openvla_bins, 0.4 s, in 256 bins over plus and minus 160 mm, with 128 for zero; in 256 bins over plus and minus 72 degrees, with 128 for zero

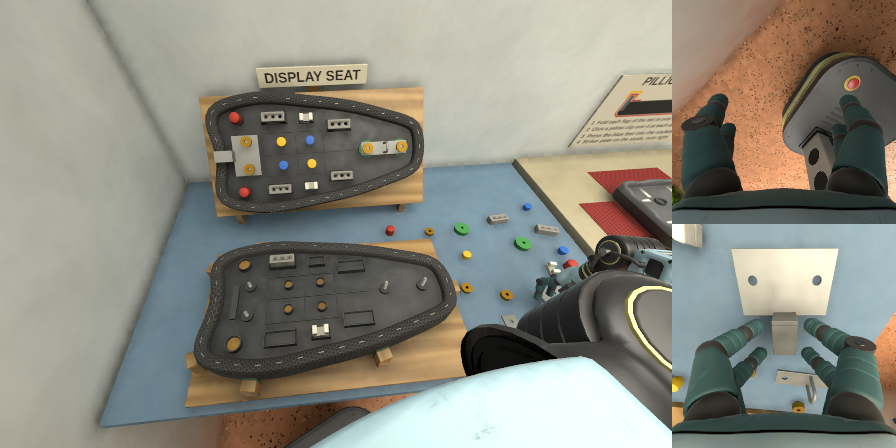R 528 196 660, 0 64 77, 27 74 -62, 40, tips 18 -28 131, 19 28 131, -19 28 131, -19 -28 131. L -285 789 599, 0 64 77, 54 -64 54, 112, tips 19 66 131, 19 -66 131, -19 -66 131, -19 66 131. Base. Head -29 50. Camera 1452, 0 -64 -77

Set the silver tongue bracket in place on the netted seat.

128 129 129 128 128 129 55 129 134 128 128 123 128 128 124 128 128 133 128 128 128 128 128 128 128 255 128 128 128 128 128 128 128 128 128 128 128 128 128 128 128 128 128
